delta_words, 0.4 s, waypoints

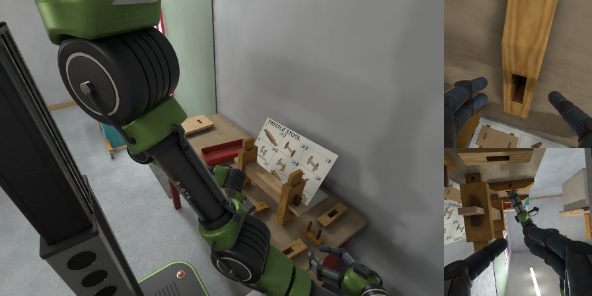R 262 623 354, -54 28 79, -83 -2 -56, 27, tips 0 -22 145, 12 22 147, -12 22 147. L 88 777 644, 42 91 -1, -52 24 82, 79, tips 0 49 145, 12 -47 146, -12 -47 147. Base. Camera 833, -1 57 82, 100 2 0

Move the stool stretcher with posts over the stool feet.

R right 0 tipaway 0 close 1t500500500i500500499m500500501 L right 4 up 102 away 15 tipaway 6 cw 26 tipleft 6 open 5t500502500i500497500m500498500 B500500500
